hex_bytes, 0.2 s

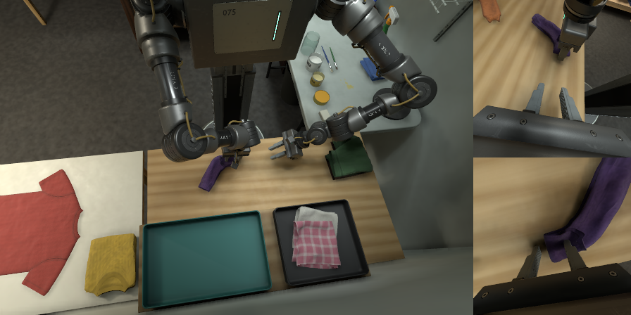R 32 1015 416, -9 100 -1, -99 -9 -13, 45. L 198 948 418, -69 72 -8, -12 0 99, 31. Base. Camera 1831, 4 92 38, 100 -5 0

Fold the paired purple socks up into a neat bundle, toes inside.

80480A8007FD7F57FF96B800800800800800800B76800800800
